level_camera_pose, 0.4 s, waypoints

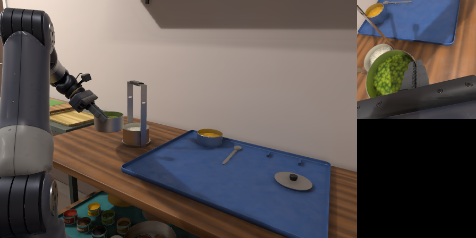R -263 261 871, 75 66 -5, -6 -1 -100, 4. Base. Camera 401, 1 28 96, 100 -5 0
R434565468575566495494499400004 B500500500

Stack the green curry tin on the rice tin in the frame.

R447565477573568494493499400000
